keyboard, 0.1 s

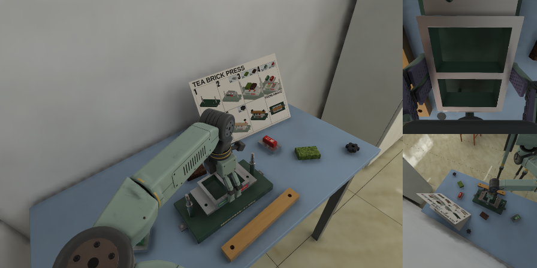R -1 581 416, 0 100 0, -55 0 83, 100. Base. Camera 665, -8 65 75, 99 12 0

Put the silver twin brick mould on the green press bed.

> a1 f1 x13
